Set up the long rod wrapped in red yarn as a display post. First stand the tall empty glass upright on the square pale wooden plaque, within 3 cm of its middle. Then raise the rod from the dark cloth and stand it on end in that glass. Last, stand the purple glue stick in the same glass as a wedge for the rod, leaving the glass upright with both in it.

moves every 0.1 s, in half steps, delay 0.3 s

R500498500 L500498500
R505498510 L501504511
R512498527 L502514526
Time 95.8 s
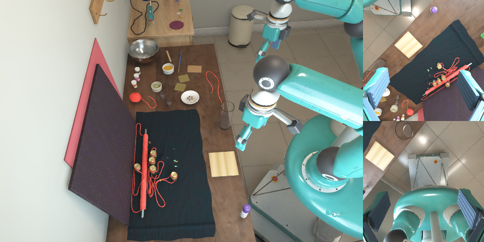C553 R572647432500600500567500574096e639616430 L543647345500600500433500426096e606607316

R519496549 L502530549
R527498569 L501542570
R533498583 L501550583
R535498590 L502552587
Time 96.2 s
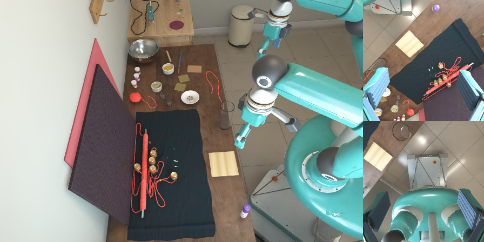C553 R574647436500600500567500574096e640615431 L543649349500600500433500426096e605607316

R535496590 L502554587
R535496590 L502554587
R534498586 L502554587
R534498581 L501554589
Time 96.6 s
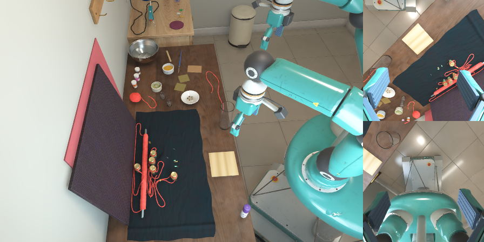C553 R580647454500600500567500574096e646614439 L543661367500600499433500426096e599607320

R526498566 L501554589
R518498546 L502554587
R511498525 L500554587
L499554589
